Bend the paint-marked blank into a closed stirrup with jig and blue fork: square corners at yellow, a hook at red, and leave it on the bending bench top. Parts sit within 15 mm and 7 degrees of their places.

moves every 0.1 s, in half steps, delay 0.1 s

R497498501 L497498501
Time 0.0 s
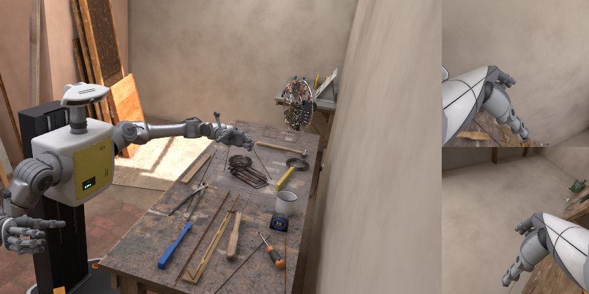C524 R407648437599490504501470405104t509490633i525612635m507613635r489613631e314735475 L526633571482483403402504518104t509510633i525388635m507387635r489387631e479674697

R497496501 L497494501
R499488502e503488499 L497486501e501492498
R499474502e503476499 L497474501e501480498
R499462502e502464501 L496462503e501466498
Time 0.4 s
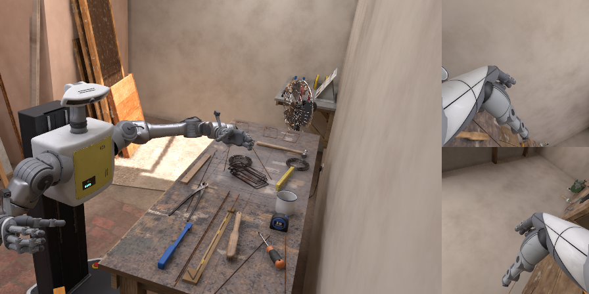C524 R407647437599490504501470404104t509490633i525612635m507613635r489613631e314735474 L526631571482483403402503518104t509510633i525388635m507387635r489387631e479673697

R496454503e501456498 L496454503e501458498
R496444503e503450490 L497444501e502452496
R497444501e504450489 L497444501e505452496
R500450500e504454493 L497450501e502456496
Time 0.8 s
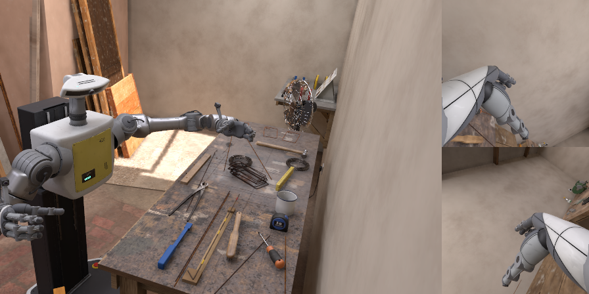C524 R407637437599490504501470405104t509490633i525612635m507613635r489613631e314726474 L526621571482483403402504518104t509510633i525388635m507387635r489387631e479664697

R499456502e503458499 L499456502e501460498
R498454504e502456501 L499454502e502458496
R497454501e502456501 L497454501e501458498
R497452501e502454501 L497452501e501456498
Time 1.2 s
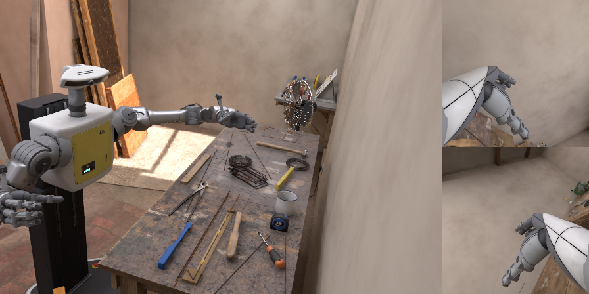C524 R407627437599490504501470405104t509490633i525612635m507613635r489613631e315716473 L526612571482483403402503518104t509510633i525388635m507387635r489387631e479655697

R497454501e502454501 L497452501e501456498
R497454501e502456501 L497454501e501456498
R497454501e502456501 L496454503e501458498
R499452502e501454498 L496452503e501458498
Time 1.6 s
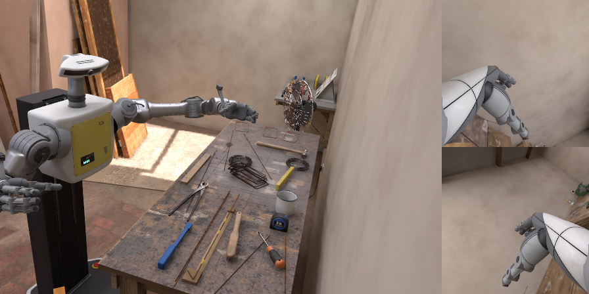C524 R407618437599490504501470405104t509490633i525612635m507613635r489613631e314707473 L526602571482483403402503518104t509510633i525388635m507387635r489387631e479645697

R498450504e502452496 L497450501e502456496
R498452504e501454498 L497452501e502456496
R497454501e502456501 L497454501e502458496
R497454501e502456501 L497454501e501458498
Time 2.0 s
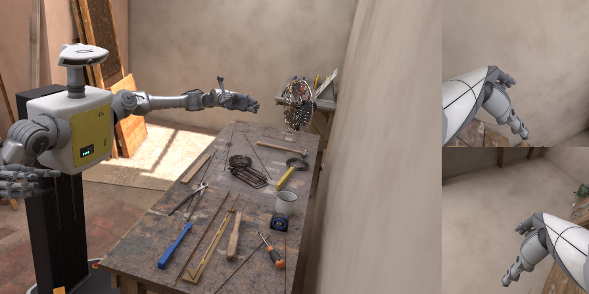C524 R407609437599490504501470405104t509490633i525612635m507613635r489613631e314697473 L526593571482483403402503518104t509510633i525388635m507387635r489387631e479636697

R497458501e501458503 L497458501e501460498
R497466501e500464509 L497466501e501466498
R497478501e500476509 L496478503e501478498
Re502490505 L496488503e501492498
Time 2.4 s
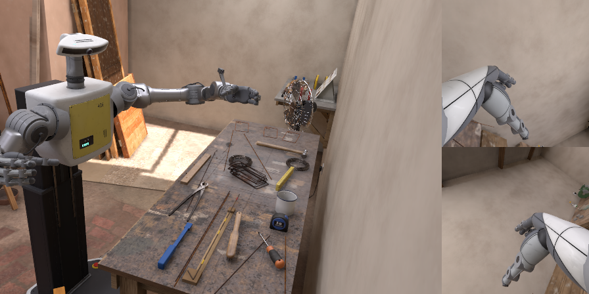C524 R407601437599490504501470405104t509490633i525612635m507613635r489613631e314689474 L526585571482483403402503518104t509510633i525388635m507387635r489387631e479627697

Le502502496
R499496502
hold
hold
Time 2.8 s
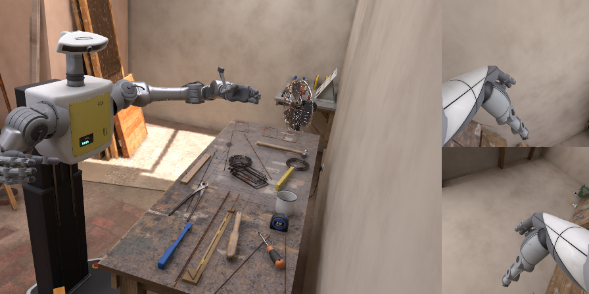C524 R407601437599490504501470404104t509490633i525612635m507613635r489613631e314688475 L526585571482483403402503518104t509510633i525388635m507387635r489387631e478626697

hold
R501498503
R511502504499498502500
R526506507500494504500
R541510509499492506500
R554514514497490510500
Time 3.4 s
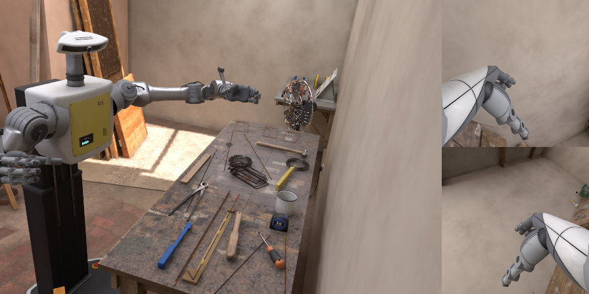C524 R410601438599491506503470405104t509490633i525612635m507613635r489613631e315687474 L526585571482483403402503518104t509510633i525388635m507387635r489387631e478626697

R567520518496486511500
R578526524497484514500
R590532531495482518500
R599538540491482520500
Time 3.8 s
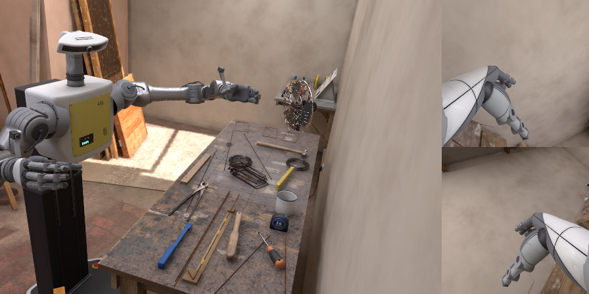C524 R424606441599499515514469406104t509490633i525612635m507613635r489613631e320685469 L526585571482483403402503518104t509510633i525388635m507387635r489387631e478626697

R604546547489480524500
R607556554487478527500
R610566562484476530500
R608578565480476532500 L497498501
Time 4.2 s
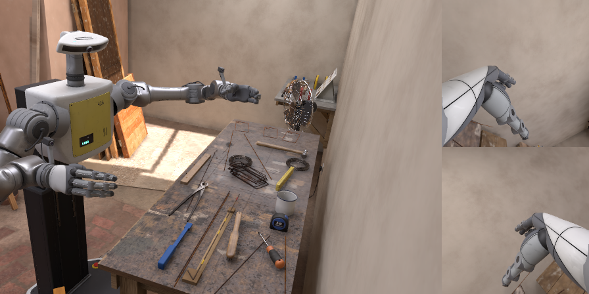C524 R445616451595516528532466412104t509490633i525612635m507613635r489613631e328680460 L526585571482483403402503518104t509510633i525388635m507387635r489387631e478626697

R603590570478476536500e557456454
R593602571475478537500e551450453
R579614568472478539500e547444455
R564626562468478542500e546438457
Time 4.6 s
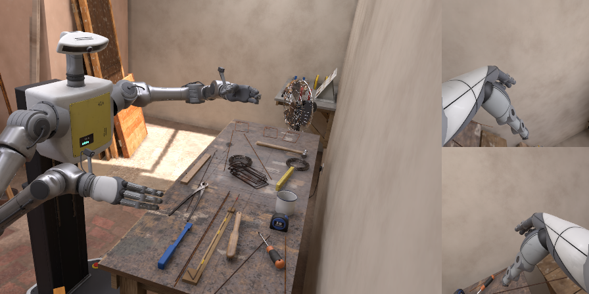C524 R466636465582542538554464424104t509490633i525612635m507613635r489613631e339672452 L526585571482483403402503518104t509510633i525388635m507387635r489387631e478626697

R547630551466480541500e544432458
R530618541471482537500e538418455
R511588531479486530500e529394452
R491560516492492523500e517368452
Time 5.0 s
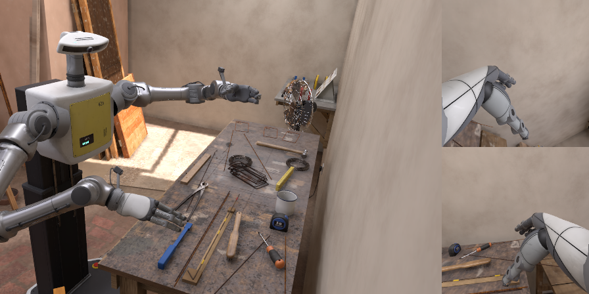C524 R477663476562570537573466441104t509490633i525612635m507613635r489613631e347659444 L526585571482483403402503518104t509510633i525388635m507387635r489387631e478626697

R473540495499498518500e500358459
R462530475499500515500e496352470
R459520462488498514500e493362480
R463510455475492509500e497378489
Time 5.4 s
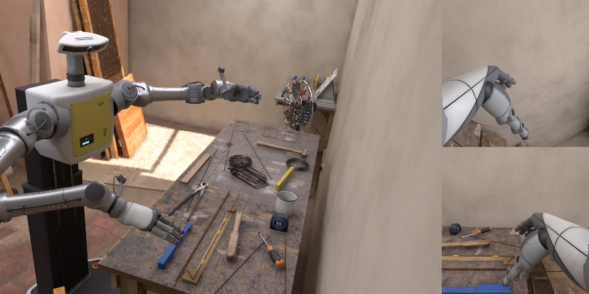C524 R473673476551578535579474444104t509490633i525612635m507613635r489613631e348632436 L526585571482483403402503518104t509510633i525388635m507387635r489387631e478626697

R468500453463488505500e498396499
R468494451460486506500e494408503
R462490448463488505500e485420508
R457490445466490504500e478428511
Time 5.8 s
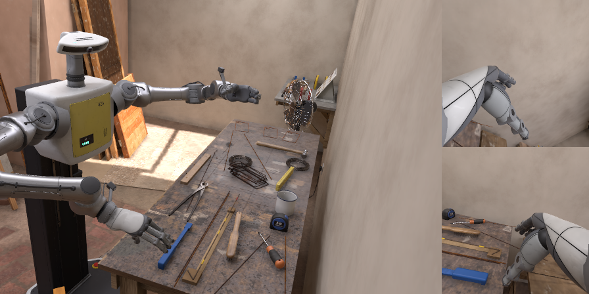C524 R466675466546587520584466457104t509490633i525612635m507613635r489613631e346610435 L526585571482483403402503518104t509510633i525388635m507387635r489387631e478626697

R453490447470492504500e474440513
R453488449475494505500e472448514
R453488452477496504500e467458514
R455490457480498503500e470468513
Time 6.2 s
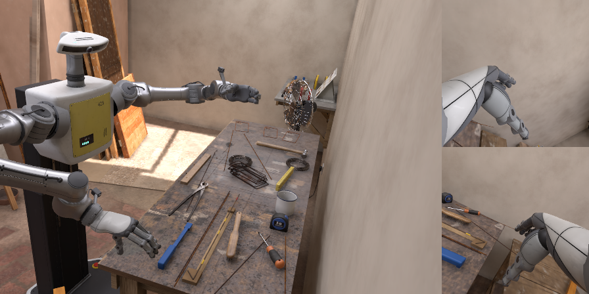C524 R457673454543590504587460470104t509490633i525612635m507613635r489613631e340597438 L526585571482483403402503518104t509510633i525388635m507387635r489387631e478626697

R458494464485498503500e473474512
R460494469487498502500e473480512
R466496475490498501500e476486510
R471496482493500501500e482490508
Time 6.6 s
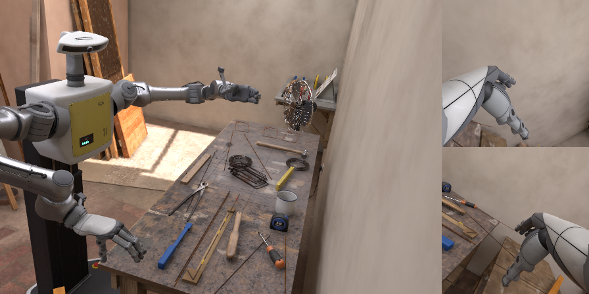C524 R449672445542591494588458476104t509490633i525612635m507613635r489613631e333591441 L526585571482483403402503518104t509510633i525388635m507387635r489387631e478626697

R477496488495500502500
R481498492
R489500496
R494500499498500499500
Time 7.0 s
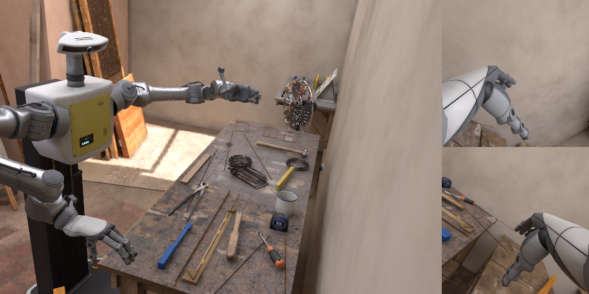C524 R444671442541591490588458478104t509490633i525612635m507613635r489613631e328589442 L526585571482483403402503518104t509510633i525388635m507387635r489387631e478626697

hold
hold
R499498502
hold
hold
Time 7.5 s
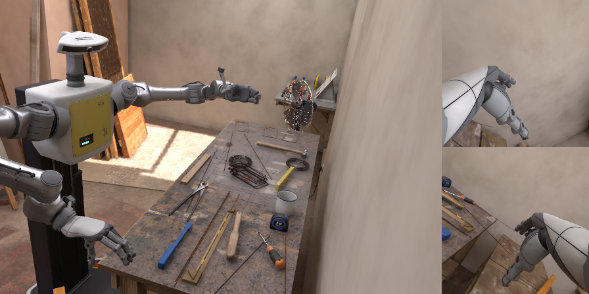C524 R444671441541591490588458479104t509490633i525612635m507613635r489613631e328589443 L526585571482483403402503518104t509510633i525388635m507387635r489387631e478626697

hold
R496496503
hold
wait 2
R499498502 L498502499
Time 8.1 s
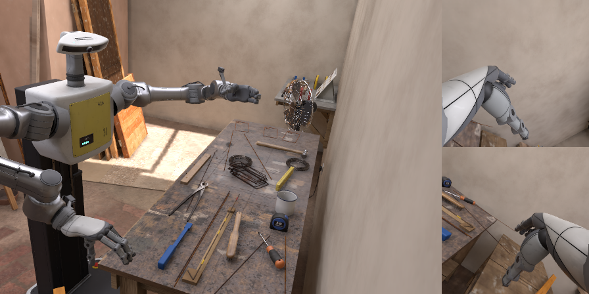C524 R443671441541591490588458479104t509490633i525612635m507613635r489613631e327589443 L526585571482483403402504518104t509510633i525388635m507387635r489387631e478626697

L500522484507502499500
L502562454521504503500
L502614412539508503500e538518443
L496668377558512502500e552528408
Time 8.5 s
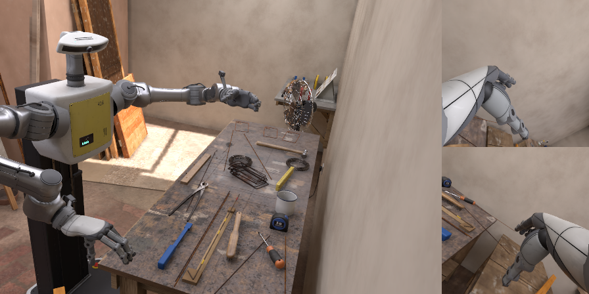C524 R443671442541591490588458479104t509490633i525612635m507613635r489613631e327589443 L527593564480492402402501520104t509510633i525388635m507387635r489387631e480627694

L484716354576516498500e560528382
L468744350592518493500e561512358
L453758365604518484500e557502337
L449744397610516473500e546486327
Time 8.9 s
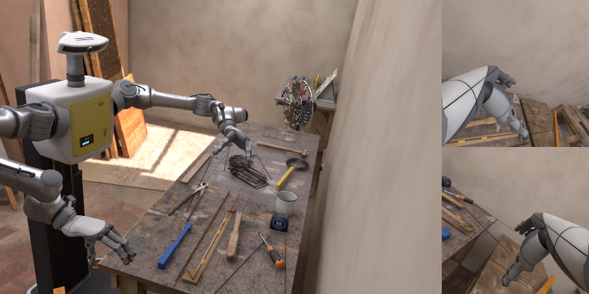C524 R444671441541591490588458479104t509490633i525612635m507613635r489613631e328589443 L522640536469543415405489529104t509510633i525388635m506387635r489387631e491632673

L457716433610514464500e532474324
L474670468604510456500e518466332
L491620491589508453500
L504576505571504457500
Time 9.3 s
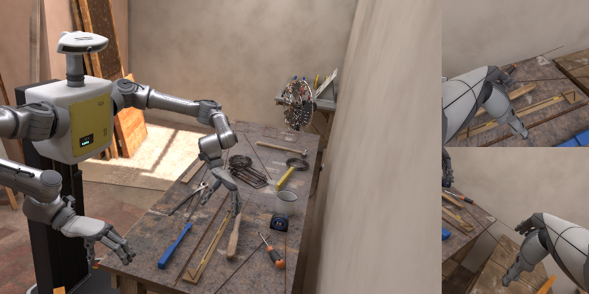C524 R443671441541591490588458479104t509490633i525612635m507613635r489613631e327589443 L516684525481593469405490530104t509510633i525388635m506387635r489387631e498629640

L509540509550502466500
L507516508530500478500
hold
hold
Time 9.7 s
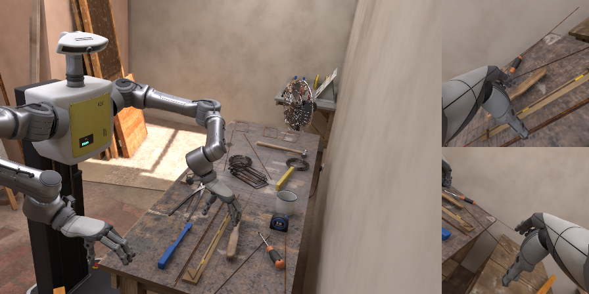C524 R443671441541591490588458479104t509490633i525612635m507613635r489613631e327589443 L518692527499600500405500530104t509510633i525388635m506387635r489387631e498624622

hold
hold
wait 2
R498498504 L500496504
L499496506
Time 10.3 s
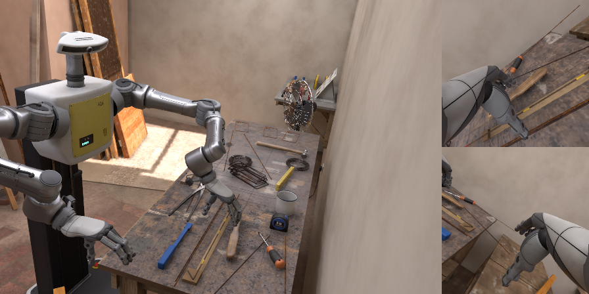C524 R443671441541591490588458479104t509490633i525612635m507613635r489613631e327589443 L518692527500600500405500530104t509510633i525388635m506387635r489387631e498623621

hold
hold
hold
Lt500498501i500502501m500502500r500502500
Lt501494501i500506501m500506500r500506500
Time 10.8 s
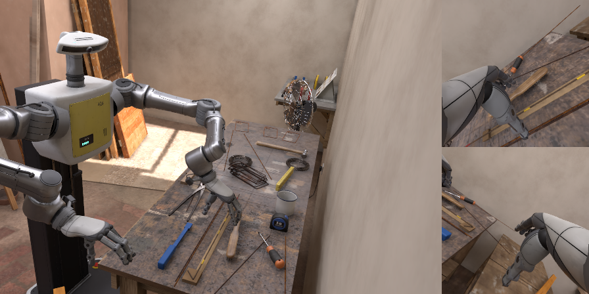C524 R443671441541591490588458479104t509490633i525612635m507613635r489613631e327589443 L518692527500600500405500530104t509510633i525388635m506387635r489387631e498623621

Lt501491500i500509500m500509500r500509500
Lt502490500i500508499m500510500r500510500
Lt502491500m500510500r500510500
Lt502491500i500505499m500511500r500510500
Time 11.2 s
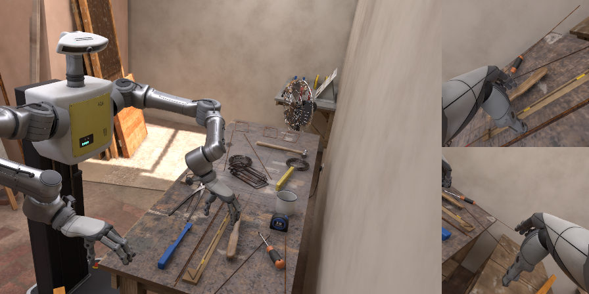C524 R443671441541591490588458479104t509490633i525612635m507613635r489613631e327589443 L518692527500600500405500530086t510500634i525399636m506397635r489396631e498623621

Lt502490500i500507500m500511500r500511500
Lt502489500i500510500m500511500r500511500
Lt502489500i500510500m500510500r500511500
Lt502490500i500510500m500510500r500510500
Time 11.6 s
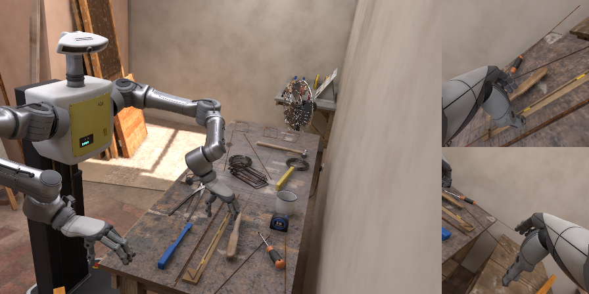C524 R443671441541591490588458479104t509490633i525612635m507613635r489613631e327589443 L518692527500600500405500530063t512488634i525407635m506411635r489410631e498623621

Lt501491500i500510500m500511500r500510500
Lt501491500i500511500m500511500r500510500
Lt501491500i500511500m500511500r500511500
Lt501491500i500511500m500505500r500505500
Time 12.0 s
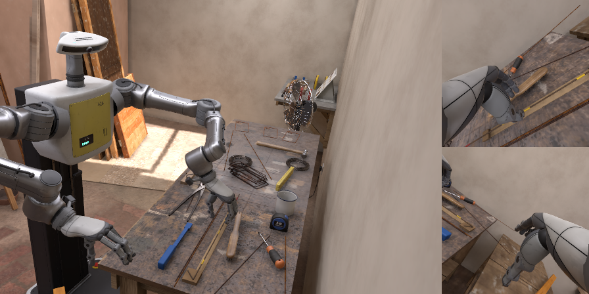C524 R443671441541591490588458479104t509490633i525612635m507613635r489613631e327589443 L518692527500600500405500530037t514476634i525421635m506425635r489424631e498623621

Lt500498500i500505500m500504500r500505500
Lt500497500i500505500
Lt500501500i500501500m500501500
Lt501490498i500506499m500503499
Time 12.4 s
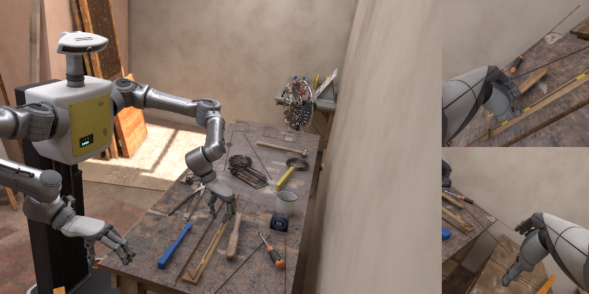C524 R443671441541591490588458479104t509490633i525612635m507613635r489613631e327589443 L518692527500600500405500530022t515469634i525430635m506432635r489432631e498623621

Lt500499500i500501500m500501500
Lt500498500i500502500m500501500
Lt499503501i500498500m500499500r500499500
L498500504t500501501i500499500r499500500
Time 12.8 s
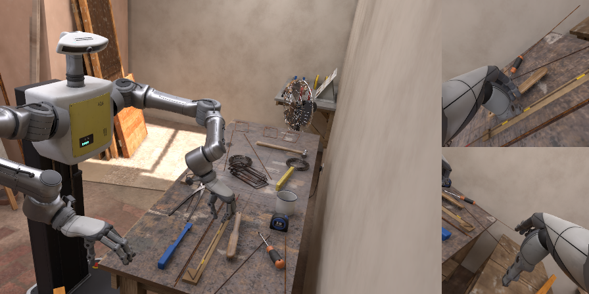C524 R443671441541591490588458479104t509490633i525612635m507613635r489613631e327589443 L518692527500600500405500530016t516466634i525434635m506433635r489432631e498623621

L498506504r499500500
L499514502r500501500
L499522502r501500500
L498528504
